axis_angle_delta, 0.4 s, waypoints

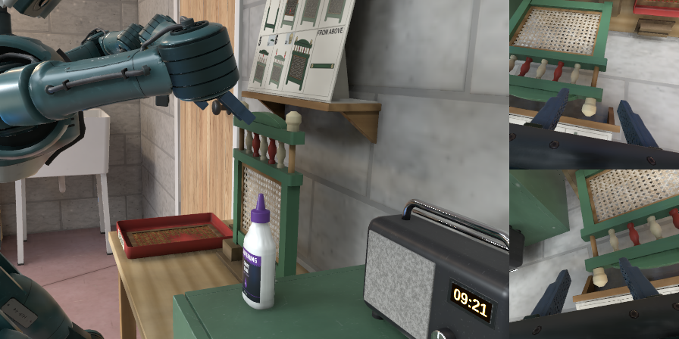R 447 -158 411, 73 -13 -67, 17 99 -1, 70. L 444 120 414, 72 -14 -68, 18 98 0, 70. Base. Camera 107 -1023 499, 38 90 -20, 92 -38 3

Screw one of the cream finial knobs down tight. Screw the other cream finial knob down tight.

done
